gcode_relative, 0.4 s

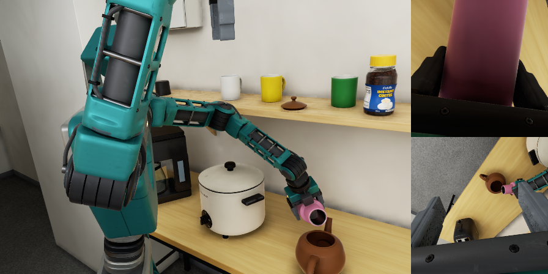R 284 8 1388, 0 0 -100, 0 100 0, 94. L 575 216 801, 36 25 -90, 93 -4 36, 77. Camera 167 -676 1394, 9 95 -31, 99 -12 -8

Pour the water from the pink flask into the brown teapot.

T2 G91 G1 X0.2 Y0.1 Z2.3 A3.4 B-0.4 C0.1 S67.5
